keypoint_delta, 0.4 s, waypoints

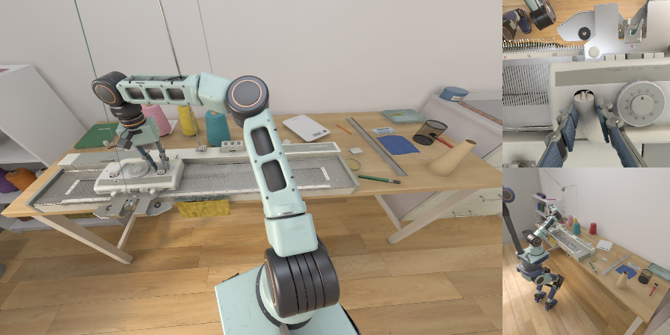R -343 451 443, 2 100 0, -96 2 -28, 30. Base. Camera 526, 0 72 69, 100 0 0

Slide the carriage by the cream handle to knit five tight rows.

R471498498481501499508499506 B500500500
